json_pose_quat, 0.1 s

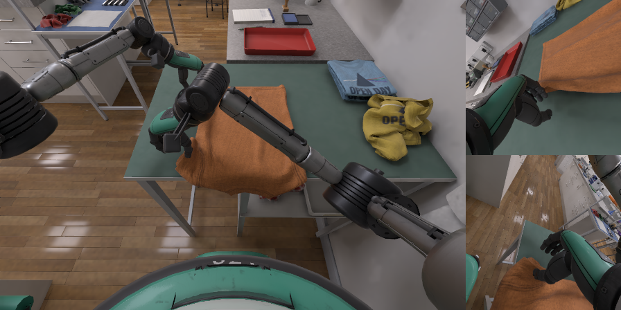R 373 141 959, 0 0 -100, 31 95 0, 46, tips 15 16 125, 21 77 125, 4 77 126, -13 78 122, -28 80 109. L 644 120 935, 2 -6 -100, -41 91 -7, 26, tips 15 -26 124, 21 -68 125, 4 -67 126, -13 -68 121, -28 -70 109. Base. Head 0 52. Camera 105 0 1339, 56 0 -83, 0 -100 0
{"right": {"position": [0.373, 0.141, 0.959], "rotation": [0.000, -0.157, -0.988, 0.001], "gripper": 0.046, "thumb": [0.015, 0.016, 0.125], "index": [0.021, 0.077, 0.125], "middle": [0.004, 0.077, 0.126], "ring": [-0.013, 0.078, 0.122], "little": [-0.028, 0.080, 0.109]}, "left": {"position": [0.644, 0.120, 0.935], "rotation": [0.005, -0.209, 0.977, -0.034], "gripper": 0.026, "thumb": [0.015, -0.026, 0.124], "index": [0.021, -0.068, 0.125], "middle": [0.004, -0.067, 0.126], "ring": [-0.013, -0.068, 0.121], "little": [-0.028, -0.070, 0.109]}, "base": [0.000, 0.000, 0.000], "head": [0.000, 0.908]}

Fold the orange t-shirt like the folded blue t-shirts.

{"right": {"position": [0.374, 0.141, 0.959], "rotation": [0.001, -0.157, -0.988, 0.000], "ring": [-0.012, 0.078, 0.122], "little": [-0.028, 0.079, 0.109]}, "left": {"position": [0.645, 0.121, 0.934], "rotation": [0.005, -0.209, 0.977, -0.035]}}
